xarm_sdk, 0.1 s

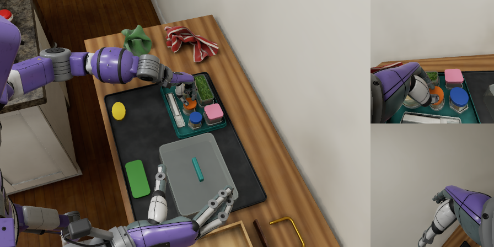R 458 -208 1378, 65 75 -13, 76 -64 7, 96, tips 15 -12 123, 21 106 124, 4 106 125, -13 107 122. L 632 254 932, 17 -35 -92, -92 -40 -1, 7, tips 17 -31 124, 16 -62 125, 6 -44 75, -10 -40 66. Base. Camera 361 -395 1897, 20 49 -85, 95 -32 4
right.set_servo_cartesian([458.2, -208.5, 1378.2, 151.2, -81.3, 78.4])
right.set_gripper_position(850)
right.move_thumb(15.0, -12.0, 123.1)
right.move_index(21.1, 105.7, 124.2)
right.move_middle(4.0, 106.3, 125.3)
right.move_ring(-12.5, 106.7, 121.6)
left.set_servo_cartesian([631.6, 254.0, 932.3, -179.2, -23.0, -66.6])
left.set_gripper_position(61)
left.move_thumb(16.6, -30.8, 124.3)
left.move_index(15.8, -61.8, 125.2)
left.move_middle(6.4, -43.6, 74.6)
left.move_ring(-9.7, -40.2, 66.4)
base.move(0.0, 0.0, 0.0)

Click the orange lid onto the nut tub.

right.set_servo_cartesian([461.1, -208.0, 1377.5, 151.7, -81.3, 78.0])
left.set_servo_cartesian([630.4, 254.0, 920.8, -179.8, -22.4, -66.3])
left.set_gripper_position(59)
left.move_thumb(14.4, -30.9, 124.3)
left.move_index(15.3, -62.3, 125.6)
left.move_middle(6.4, -43.8, 74.3)
left.move_ring(-9.7, -40.9, 65.9)
base.move(0.1, -0.1, 0.0)
